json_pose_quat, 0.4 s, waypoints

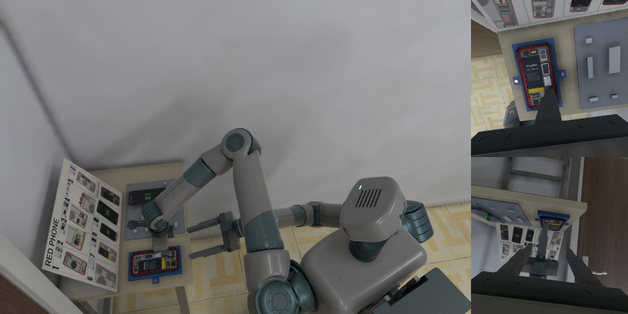R 425 313 127, 31 89 -34, -94 33 0, 88. L 480 401 42, 0 0 -100, 94 -33 0, 0. Base. Camera -98 482 1225, 55 -34 -76, -48 -87 4
{"right": {"position": [0.425, 0.313, 0.127], "rotation": [0.467, -0.473, 0.669, 0.332], "gripper": 0.088}, "left": {"position": [0.480, 0.401, 0.042], "rotation": [0.002, -0.817, -0.577, 0.001], "gripper": 0.000}, "base": [0.000, 0.000, 0.000]}

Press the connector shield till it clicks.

{"left": {"position": [0.488, 0.425, 0.038], "rotation": [0.002, -0.817, -0.577, 0.000]}}
